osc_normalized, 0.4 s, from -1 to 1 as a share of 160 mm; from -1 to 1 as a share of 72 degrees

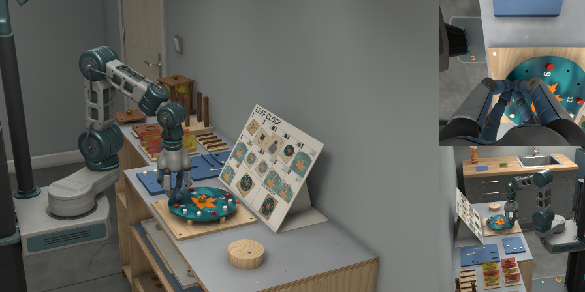R 365 -105 57, 0 0 -100, 72 -69 0, 4, tips 0 -12 158, 12 0 158, 0 12 159, -12 0 159. Base. Camera -140 -1639 871, 37 85 -38, 92 -39 0

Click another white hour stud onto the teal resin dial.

[0.000, 0.000, -0.020, 0.000, 0.000, 0.000, 1.00, 0.000, 0.017, -0.017, -0.033, 0.000, -0.023, 0.000, -0.035, -0.030, 0.031, 0.000, -0.027, 0.000, 0.000, 0.000]
